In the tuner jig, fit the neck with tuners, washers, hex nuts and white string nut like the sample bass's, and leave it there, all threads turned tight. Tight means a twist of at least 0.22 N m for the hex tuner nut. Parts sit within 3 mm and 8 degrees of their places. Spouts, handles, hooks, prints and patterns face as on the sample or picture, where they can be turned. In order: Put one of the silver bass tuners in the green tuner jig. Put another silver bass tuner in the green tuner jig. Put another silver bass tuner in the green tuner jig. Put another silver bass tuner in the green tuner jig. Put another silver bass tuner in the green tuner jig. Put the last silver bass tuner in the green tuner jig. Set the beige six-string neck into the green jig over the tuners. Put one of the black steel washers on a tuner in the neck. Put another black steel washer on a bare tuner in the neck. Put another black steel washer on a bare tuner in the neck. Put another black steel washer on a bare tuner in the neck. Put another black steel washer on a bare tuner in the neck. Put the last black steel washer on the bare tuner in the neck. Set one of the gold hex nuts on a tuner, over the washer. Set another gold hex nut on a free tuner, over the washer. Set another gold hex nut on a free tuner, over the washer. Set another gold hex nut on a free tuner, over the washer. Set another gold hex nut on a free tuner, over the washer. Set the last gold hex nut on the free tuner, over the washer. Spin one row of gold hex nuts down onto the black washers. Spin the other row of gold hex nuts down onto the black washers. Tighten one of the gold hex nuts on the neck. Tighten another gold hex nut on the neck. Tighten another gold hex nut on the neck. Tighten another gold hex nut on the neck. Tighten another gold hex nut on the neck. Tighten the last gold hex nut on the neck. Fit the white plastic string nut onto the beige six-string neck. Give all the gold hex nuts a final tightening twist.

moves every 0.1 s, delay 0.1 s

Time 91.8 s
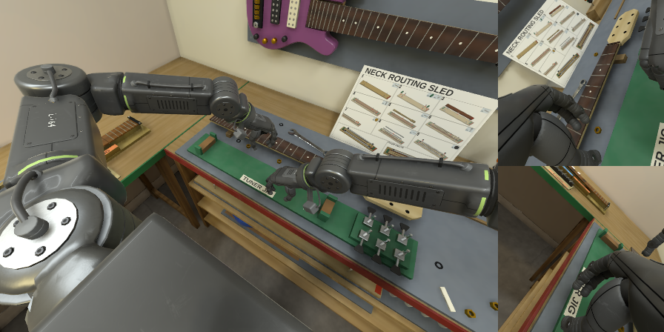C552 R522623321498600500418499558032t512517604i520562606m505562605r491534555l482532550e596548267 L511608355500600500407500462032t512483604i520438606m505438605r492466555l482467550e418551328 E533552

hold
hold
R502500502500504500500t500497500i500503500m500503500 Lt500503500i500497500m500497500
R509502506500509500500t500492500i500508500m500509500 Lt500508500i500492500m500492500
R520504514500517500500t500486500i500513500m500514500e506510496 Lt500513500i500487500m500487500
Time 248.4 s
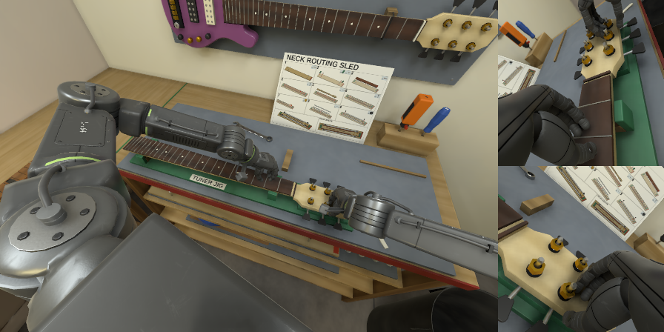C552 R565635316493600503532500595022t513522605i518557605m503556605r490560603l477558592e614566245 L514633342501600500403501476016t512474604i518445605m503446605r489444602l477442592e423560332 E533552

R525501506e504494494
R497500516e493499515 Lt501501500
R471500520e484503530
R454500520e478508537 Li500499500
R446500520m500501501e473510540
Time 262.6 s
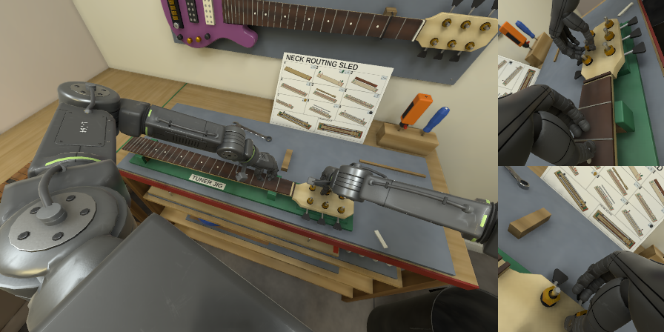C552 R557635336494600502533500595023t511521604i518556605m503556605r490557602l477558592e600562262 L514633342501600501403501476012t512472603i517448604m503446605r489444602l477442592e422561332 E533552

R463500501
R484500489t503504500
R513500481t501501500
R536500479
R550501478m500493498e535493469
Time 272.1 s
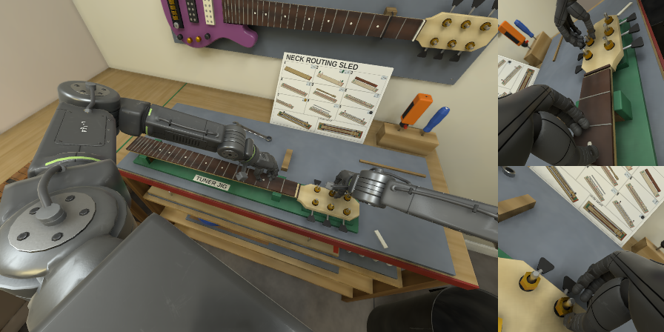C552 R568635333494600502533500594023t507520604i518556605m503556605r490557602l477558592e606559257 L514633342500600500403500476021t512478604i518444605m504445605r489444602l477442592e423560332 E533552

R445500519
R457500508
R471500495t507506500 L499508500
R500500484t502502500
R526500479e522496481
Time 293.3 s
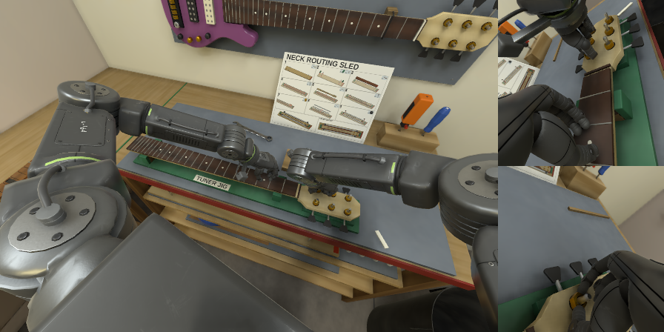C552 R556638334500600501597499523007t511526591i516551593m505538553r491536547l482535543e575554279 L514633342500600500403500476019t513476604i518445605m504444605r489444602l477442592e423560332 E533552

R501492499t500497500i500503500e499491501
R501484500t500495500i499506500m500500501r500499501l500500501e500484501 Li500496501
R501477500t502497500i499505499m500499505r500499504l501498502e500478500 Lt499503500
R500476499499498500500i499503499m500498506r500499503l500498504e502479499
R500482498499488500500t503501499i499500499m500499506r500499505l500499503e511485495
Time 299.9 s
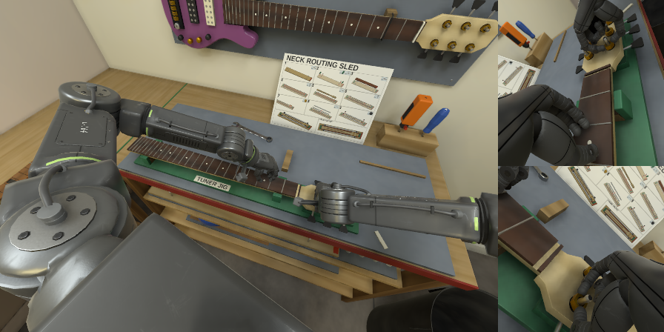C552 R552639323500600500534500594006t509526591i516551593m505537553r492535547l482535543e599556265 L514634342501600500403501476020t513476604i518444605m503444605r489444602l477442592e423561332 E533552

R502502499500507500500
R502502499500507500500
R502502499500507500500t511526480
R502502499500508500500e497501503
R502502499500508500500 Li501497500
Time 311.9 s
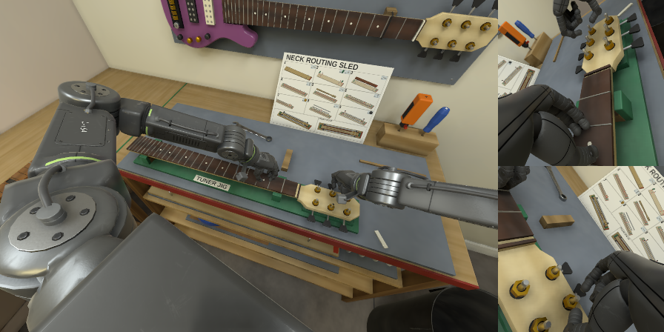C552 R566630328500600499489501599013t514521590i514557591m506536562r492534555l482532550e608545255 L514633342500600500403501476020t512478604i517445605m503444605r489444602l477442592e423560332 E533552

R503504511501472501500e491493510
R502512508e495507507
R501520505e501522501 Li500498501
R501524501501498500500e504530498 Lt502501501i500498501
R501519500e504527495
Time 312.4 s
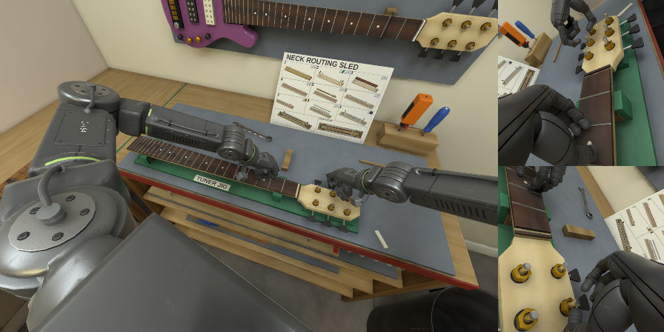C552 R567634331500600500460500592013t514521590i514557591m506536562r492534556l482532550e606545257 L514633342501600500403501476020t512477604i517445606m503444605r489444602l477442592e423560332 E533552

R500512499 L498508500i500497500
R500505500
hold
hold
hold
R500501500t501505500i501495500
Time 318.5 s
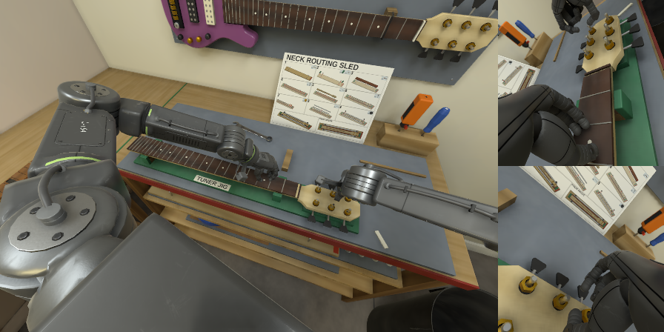C552 R569630327500600500546500589014t514521591i514558591m506537561r492533553l482533548e607561256 L514633342500600500403500476020t513476604i517443605m503444605r489444602l477442592e423560332 E533552

R511501477500461500500r500500501l500500501e524485465 Lt499503501
R511501477500460501500r500501501e520482468
R511501477500461501500e517478471 Li501499501
R510504481500466501500r500501501 Li501500501
R506512488500478501500 Lt500503501
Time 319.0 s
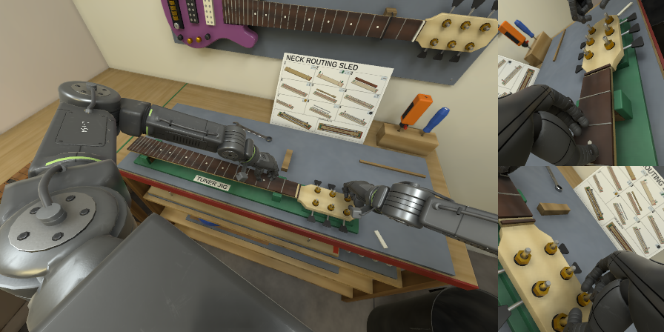C552 R573630318500600500492500600013t514521591i514558591m506536562r492534555l482533550e616554243 L514634342500600500403500476021t513477605i518442605m503444605r489444602l477442592e423560332 E533552

R503520494 Li500500501
R501524498 Li500501500
R500520499
R500512500
Li500501500
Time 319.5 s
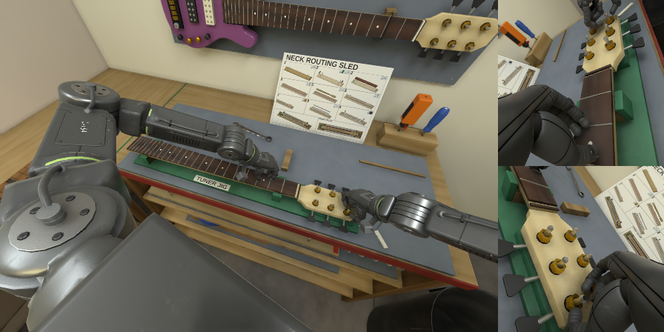C552 R574638315500600499478500597013t514522591i514558591m506536562r492534555l482533550e617555240 L514633342500600500403500476021t513477605i518443606m503444605r489444602l477442592e422560332 E533552

hold
Lt500502501i500502500
hold
Rt500502500i500498500
R499501500t501505500i501495500 Lt500501500
Li500503499
R499502501t500501500i500495500
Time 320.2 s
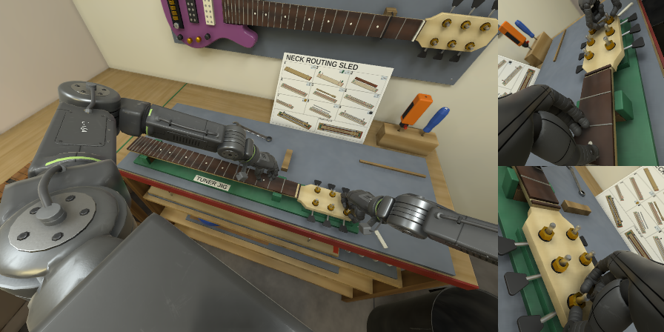C552 R574638316500600499478500598009t514524591i515554592m506536562r492534555l482533550e617556240 L514633342500600500403500476021t513477605i518443606m503444605r489444602l477442592e423560332 E533552

R499501501t500497499i500495500
Ri501495500
Ri500497500
R500500500500505500500t501510497i502493496m500500499r500500499
R500500499500510500500t502520492i503485489m500500498r500500497l500500498
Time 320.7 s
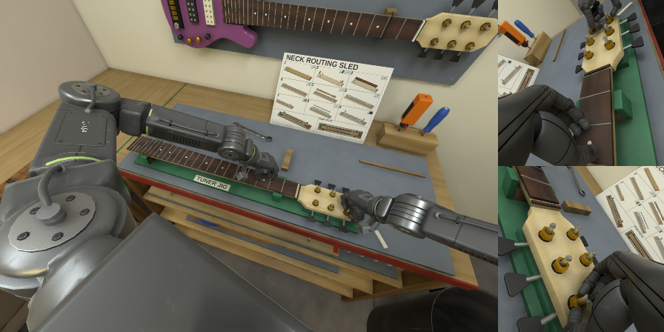C552 R574639316500600500478500598008t514522590i515549592m506536562r492534555l482533550e617556241 L514633342500600500403500476019t512477604i518446605m503444605r489444602l477442592e423560332 E533552

R500500499500516499500t503526485i505479482m500500497l501500498
R500500500500521499500m500500497
R500500500500524500500t504526484i505476480m500500497r500500498l501501498 Li500499500
R500501500501525500500m500500497r500500498e496515503
R500501500501526500500t505525483r500500498l500500498
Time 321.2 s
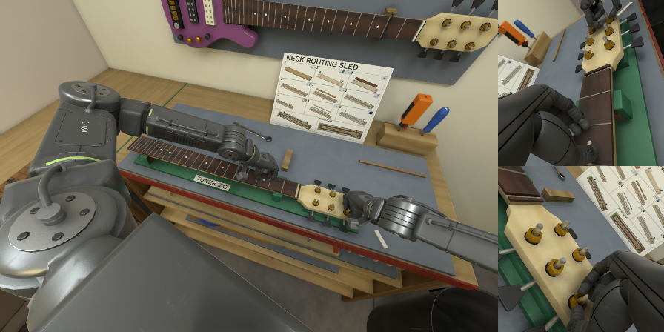C552 R574639316500600499503501600005t513525591i516550592m506536558r492534552l483534547e617562239 L514633342500600500403500476019t512477604i518445605m503444605r489444602l477442592e423560332 E533552

R501501500500526500500m500500497r500500498l500500498 Lt501502501
R500501500500526500500
R500501500500526500500t506525483m500500498r500500498l500500498
R500501500500526499500
R500501500500525500500e490509514
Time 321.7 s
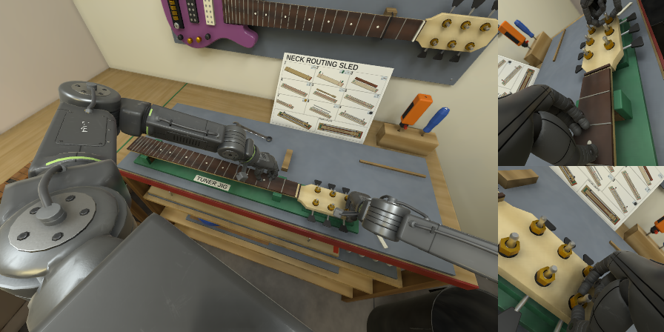C552 R574638315500600500538500593005t512526591i516550593m506536554r492534549l482534544e615567242 L514633342500600500403500476019t512476604i518445605m503444605r489444602l477442592e423560332 E533552

R500501500499521500500m500501499r500501499l500501499
R500501500499515500500e494500511
R501501500499510500500
R501502500500508500500e496497508
R501502499500508499500t509525482r499501499l500501500
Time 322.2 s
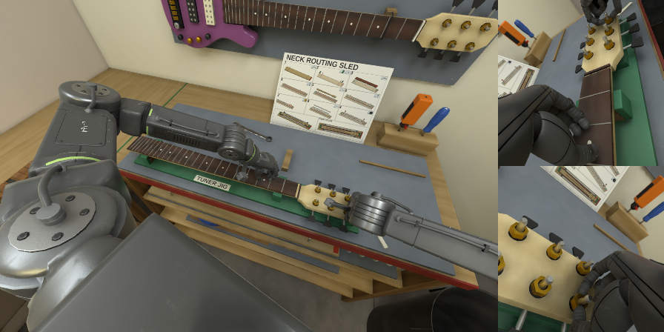C552 R574638315500600500558500581005t510526591i516550593m506537553r492535548l482535543e612569246 L514633342500600500403500476019t513476604i518445605m503444605r489444602l477442592e423560332 E533552

R501502499500507499500e496496508 Lt501503501
R501502499499507500500
R501502499499507500500e496495508
R501502499500508500500
R501502499500507500500e496495508
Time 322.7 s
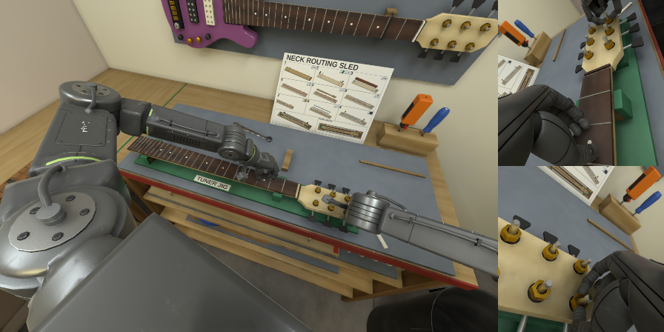C552 R574639315500600500566500575005t510526591i516550593m506537553r491536547l482535543e611568248 L514634342500600500403500476019t513476604i518445605m503445605r489444602l477442592e423560332 E533552

R501502499500507500500 Lt501504501
R501502499499507500500e496495508 Lm501499501
R501502499499508500500
R501502499499508500500t511525481r500501500e495495509 Li500499501
R501502499500508500500
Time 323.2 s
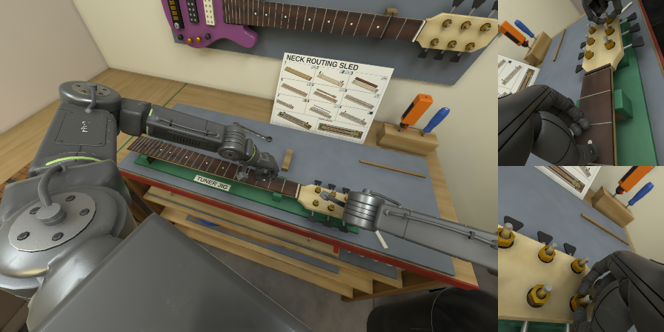C552 R574638315500600500572500569005t509526591i516550593m506537553r491536547l482535543e610566251 L514634342500600500403500476019t513477604i518445605m504445605r489444602l477442592e423560332 E533552

R501502499500507500500e495493509 Lm500499500
R501502499500507500500 Li500499500
R501502499499507500500e494492510 Lm499499500
R501502499499508500500e494491510
R501502499499508500500e493491511
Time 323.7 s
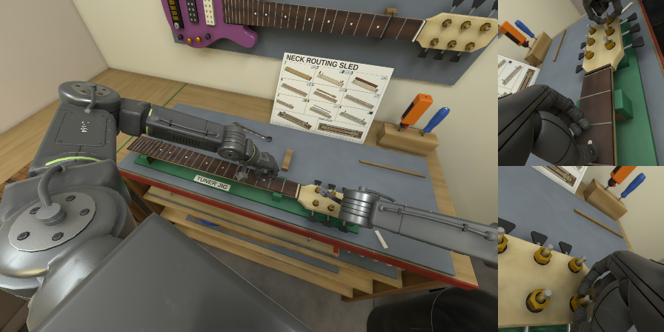C552 R574638315500600500578500562005t509526591i516550593m506537553r491536547l482535543e608563254 L514633342500600500403500476019t513477604i518445605m504444605r489444602l477442592e423560332 E533552

R501502499500508500500e493489511
R501502499500508500500t513526480 Lt500504501
R501502499500507500500e493490510 Li500499501
R500500500500500500500e500500500
hold
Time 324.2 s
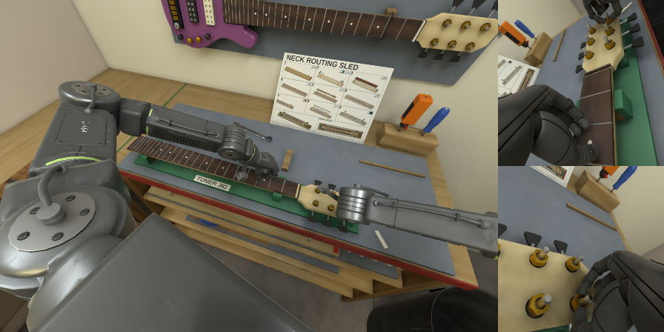C552 R574638315500600500583500555005t509526591i516550593m506537553r491536547l482535543e606559258 L514633342500600500403500476019t513477604i517445605m503444605r489444602l477442592e423560332 E533552

Li500498500
hold
Li501497500
Rt512526481i505476480
Rt507514493i501487492 Lm500501500
R500499500t500499500i500499500e498496503 Li500498501
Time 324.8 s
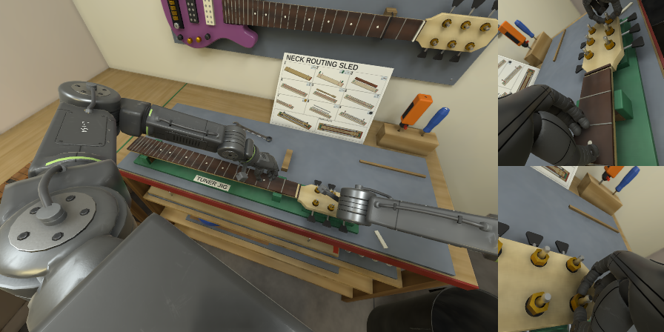C552 R574638315499600500582500558005t509526591i516550593m506537553r491536547l482535543e606560257 L514634342500600500403500476020t513477604i518444605m503444605r489444602l477442592e423560332 E533552

Ri498501500e498493504
Rt499498500i497503500
R500495500t500497500i499503500e499489503
R500487500t500496500i500504500e499482503
R500479500t502495499i499506499m500499504r500500502l500499501e498472505
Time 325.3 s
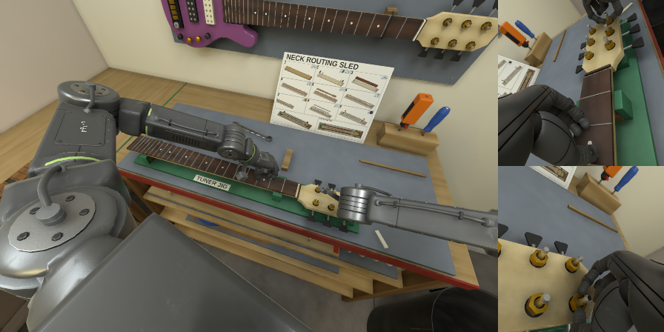C552 R574637315500600501582500557010t509523591i516553593m506537553r491536547l482535543e606557258 L514633342500600500403500476020t513477604i518444605m503445605r489444602l477442592e423560332 E533552

R500476500t503498500i498504499m500499506r500498505l501498503e496467505
R501480503500493500500t504500500m500499506r500499503l501497504e499470501
R503488507499481499500i499500499m500500505r500499505l500499504e503478495 Li499499500
R505495511499470499500r500499504l500500503e508484489 Lt500503501
R505499513499464500500t501501499l500500502e511492486
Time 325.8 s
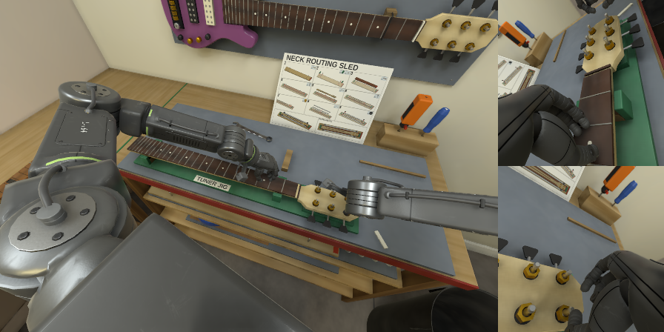C552 R575630316500600500575500566014t513521591i514557592m506536561r491534553l482533548e605546259 L514633342500600500403500476020t513477604i518444605m503445605r489444602l477442592e423560332 E533552

R505500514500462500500m500500501e516501480
R506500514500462500500r500500501l500500501 Lt501503501
R506501514500462500500e515508480
R506500515500462500500e512504483
R506501515500462501500e509504487
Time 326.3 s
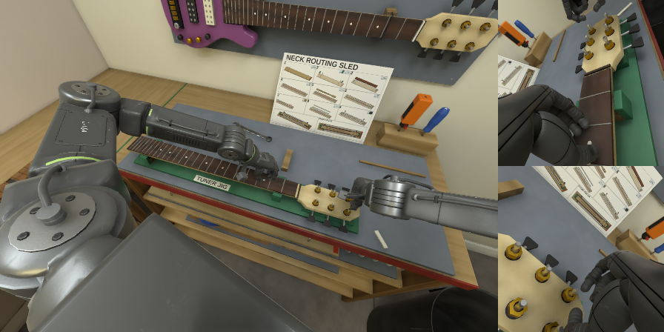C552 R577630322501600499531501595013t514522590i514557591m506536562r491534555l482533550e610545252 L514634342500600500403500476020t512477604i517444605m503445605r489444602l477442592e423560332 E533552

R506502514501462501500e506504491
R505506512501469501500e505511493 Li500500501
R503515507
R501521504
R500523501 Li501499500
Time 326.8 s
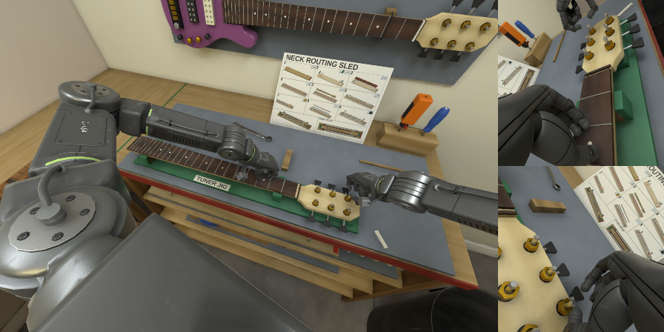C552 R578633327500600499489501599013t514522590i514557591m506536562r491534555l482533550e613548249 L514633342500600500403500476020t512477605i517445606m503445605r489444602l477442592e422560332 E533552

R499518500 Lt501502500
R500511500
hold
hold
Lm500499500
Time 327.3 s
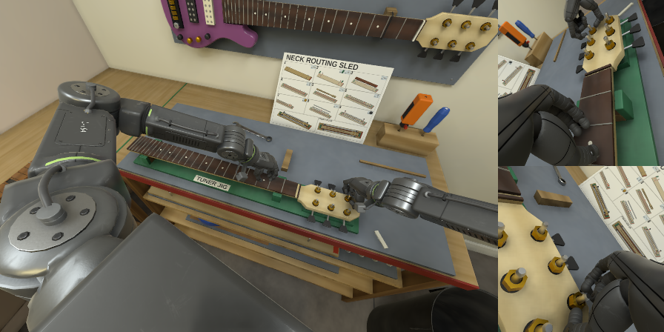C552 R579638327500600500488500599013t514522590i514557591m506536562r491534555l482533550e612554249 L514633342501600500403501476020t513478604i518444605m503445605r489444602l477442592e422560332 E533552

Lt500501501
Rt500503500i500497500
R499500500t501505500i501495500
hold
Rt501500500i500495500 Li499500500
Rt500497500i500495500
Ri500495500
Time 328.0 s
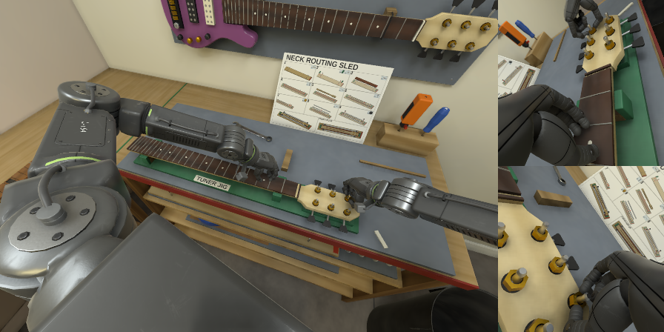C552 R579638327500600500489500599007t514524591i515552592m506536562r491534555l482533550e612554249 L514633342500600500403500476020t513477604i518444605m503444605r489444602l477442592e422560332 E533552

R499501500500501500500t500506498i501495497l501500500
R500501499500505500500t502517493i503487491m500500498r500500498l501500498
R500500499500511500500t503525486i505480483m500500497
R500500499500517500500t504525485i506478482r500500497
R500500500500522500500t504526484i506476481m500500497l500500498
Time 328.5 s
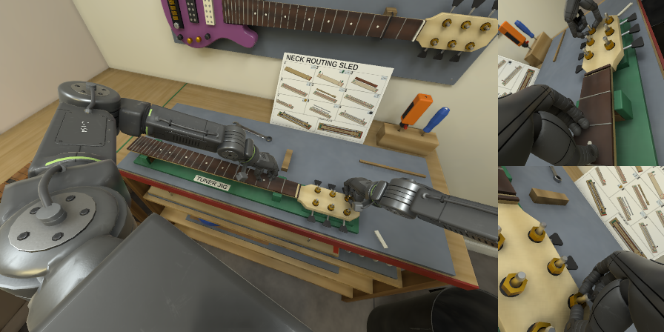C552 R578638327500600500495500600005t514525590i515550592m506536560r492534554l482533548e613555248 L514633342500600500403500476020t512477604i517444605m503444605r489444602l477442592e423560332 E533552

R500501499500524500500r500500498 Li500501501
R500501499500525500500t505525483i506476480m500500497r500500498l501500498
R500501500500526499500r500500498l501501498e494510507 L498508500
R500501500500526499500 Li501500500
R500501500500526499500m500500498r500500498l500500498 Lt501500500
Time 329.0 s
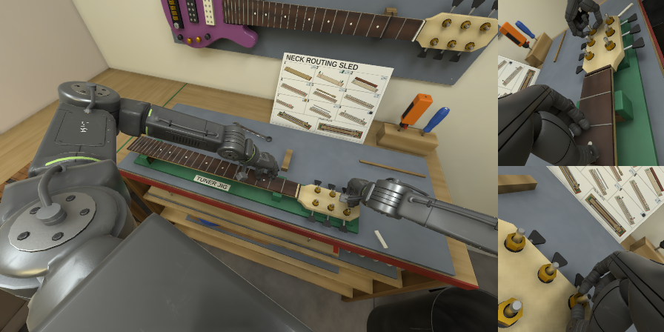C552 R578638327500600500529500596005t513526591i515550592m506536556r492534550l483534545e612561249 L514633342501600500403501476020t513477605i517445606m503444605r489444602l477442592e422560332 E533552

R500501499500526500500
R500501499500526500500
R500501499500526500500m500501499r500501499l500501499
R500501499500524500500e489505513
R500501499500522500500e488499516
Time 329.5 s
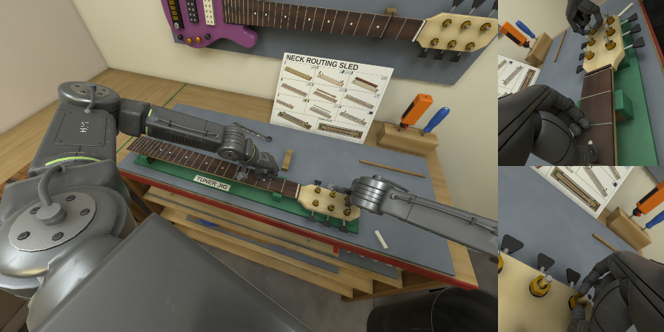C552 R578638326500600500560500580005t512526591i515551592m506537554r492534548l482534543e609565252 L514633342501600500403501476020t513477604i518444606m503444605r489444602l477442592e423560332 E533552

R500501499500521500500e488493517 Li499500500
R501501499500520500500t508525482m500501499r500501499l500501500e487492518
R501501499500516500500
R501501499500512499500e491493512
R501501499500509499500 Lt500501501
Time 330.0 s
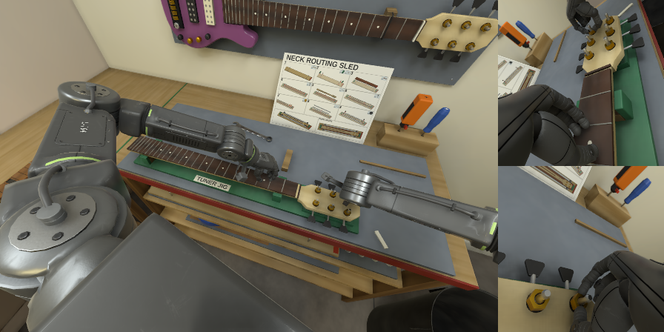C552 R578638326500600500579500562006t509526591i516551593m506538553r492535547l482535543e605563258 L514634342501600500403501476020t513477604i518444605m503444605r489444602l477442592e423560332 E533552

R501502498499508500500e493494509
R501502498499508500500 Li500501500
R501501498500507500500t511525482r499501499
R501502498500507500500e494497507 Li500502499
R501502498500507500500
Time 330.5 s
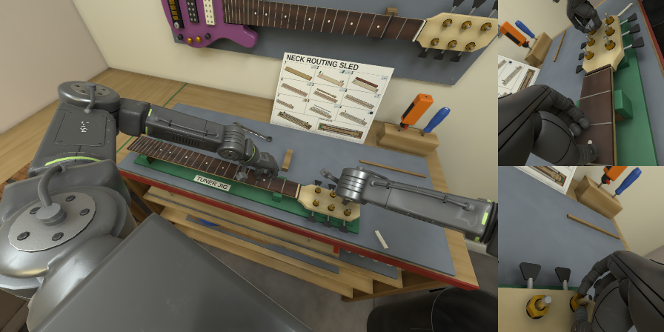C552 R578638326500600500585500553006t509526591i516551593m506538553r491536547l482535543e602561261 L514633342500600500403500476020t513476605i518444606m503444605r489444602l477442592e423560332 E533552

R501502498500508500500
R501502498499508500500e494497506 Li500499500
R501502498500508500500 Lt500503501
R501502498500507500500t513525481i505476480e494495506 Li500499501
R501502498500507500500
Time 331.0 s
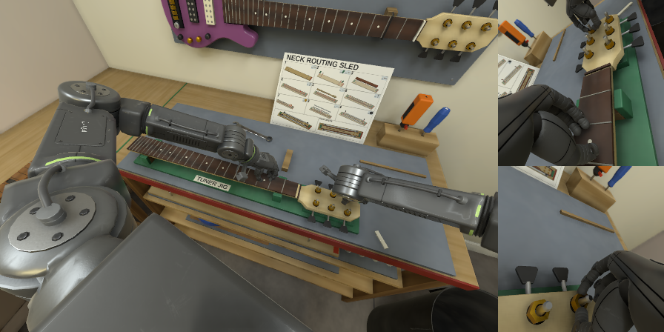C552 R578638326500600500589500545006t508527591i516551593m506538553r491536547l482535543e600559263 L514633342500600500403500476019t513476604i518445605m503444605r489444602l477442592e423560332 E533552

R501502498499507500500e493496507
R501500499500499500500e500501500 Lt499504500
hold
hold
Lt499503501
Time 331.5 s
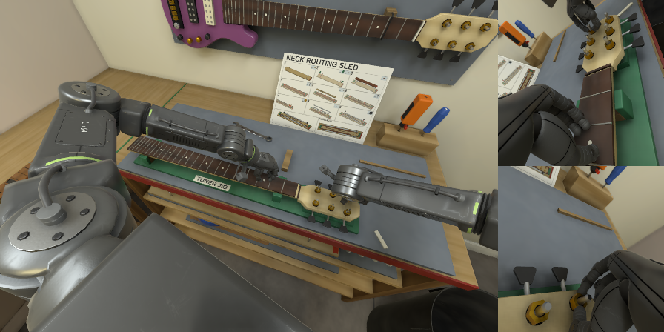C552 R578638326500600500590500544006t510526591i516551593m506538553r491536547l482535543e599559264 L514634342500600500403500476020t513477604i517446605m503444605r489444602l477442592e423561332 E533552

Li500498500
Rt509521486i503480486
R500499500t504508496i501492496 Li500498500
Rt500499500i500501500e498496502 Lt499503501i500498501
Rt500498500
R500498500t500497500i500502500
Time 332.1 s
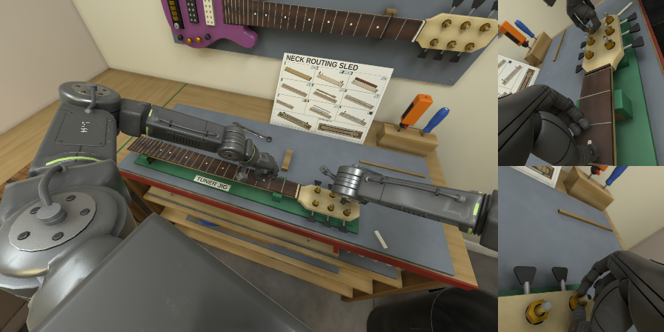C552 R578639326500600500590500545007t510525591i516551593m506538553r491536547l482535543e600559264 L514634342500600500403500476019t513477604i517445605m503444605r489444602l477442592e423561332 E533552

R500494500t500497500i500503500e499488502 Li501497501
R500487500500499500500t500495500i499506500m500500501r500499501l500499501e497479505 L498507499
R500479499500493500500t502497500i499505499m500499505l500500502e500468501 L498502499e500505499
R500474498500486500500t503499500i499503499r500498505l500499503e506467495 L498494499e498499499
R499477496500477500500i499501499m500500505r500499503l501497504e514475486 L499481499t499503501e497492499
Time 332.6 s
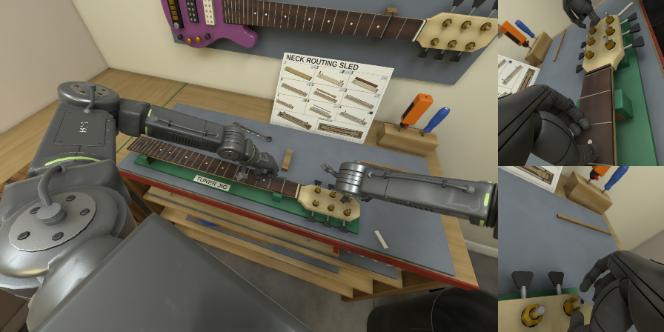C552 R578634326500600501588500548015t511520591i515557592m506537556r491535548l481535544e599552265 L514633342500600500403500476019t513476604i518445605m503444605r489444602l477442592e422560331 E533552

R499483494500470500500t502501499m500500505r501498503l501498504e519484480 L500468499
R498489492500466500500r500500504l501499503 L500465498t500499500i500501500
R499492492500464500500r500500504l500500502 L500471497
R498494493500463500500m500500501 L500483497t500498499i499502499
R498494494500463500500l500500501
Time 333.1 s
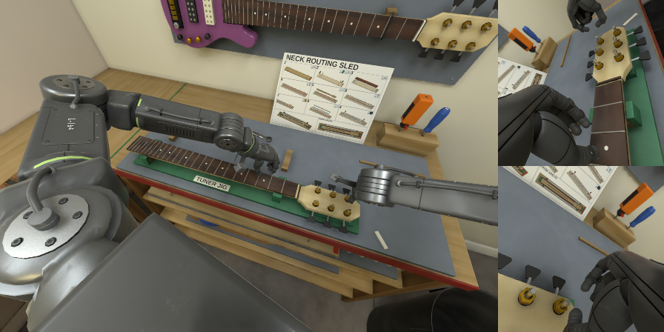C552 R577628324500600500560500580014t514521590i514558592m506537561r492534554l482533549e606544257 L513623342500600500403500476022t513478605i518444606m503444605r489444602l477442592e420556330 E533552

R498493494500463500500e517498476
R498494493500464501500e516497476
R499493493500464501500e514500478
R499493493500464501500e512500480
R498494494500464500500e510501483
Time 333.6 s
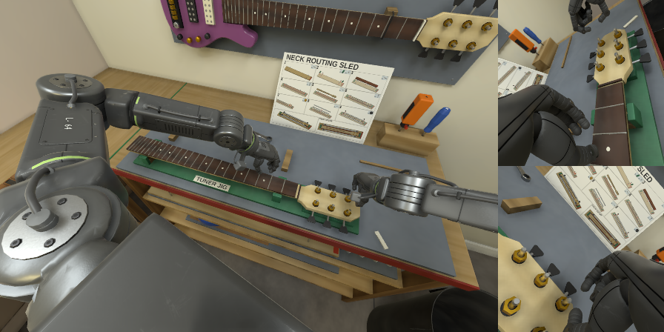C552 R577625322500600500512500599014t514521590i514558592m506537562r492534555l482532550e612542247 L513622341500600500403500476020t513477604i517445605m503444605r489444602l477442592e419556330 E533552

R498494494500466500500e507498487
R499495496501473500500e504497492
R499496497501481500500e501496497
R499498498501489500500e501498498
R500499498
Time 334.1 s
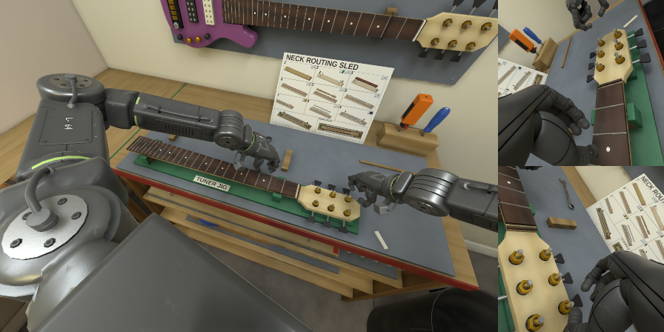C552 R576623320500600500472500596014t514521590i514558592m506537562r492534555l482532550e615542242 L513622341500600500403500476020t513477604i517445605m503444605r489444602l477442592e419556330 E533552

L500499499
hold
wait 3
R499500498 L500500499
R499500497
hold
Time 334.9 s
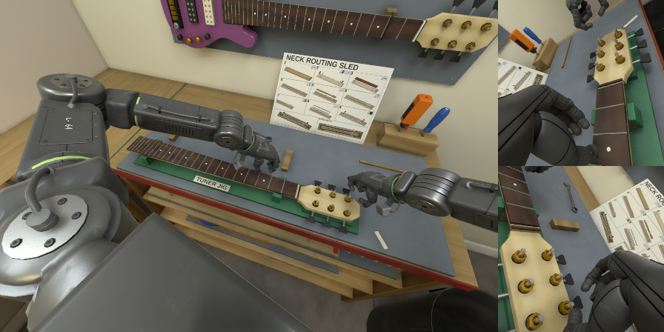C552 R576624320500600500470500595014t514521590i514558592m506537562r492534555l482532550e615542242 L513622342500600500403500476020t513477604i517445605m503444605r489444602l477442592e419556330 E533552

hold
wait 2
Lt500504501i500495501m500503498r500501499
Lt500514502i499487502m501514488r501510494l501505499
Lt500521502i497475501m501517475r501519480l504516491
Lt500527498i496475498m501514466r502521464l506524476
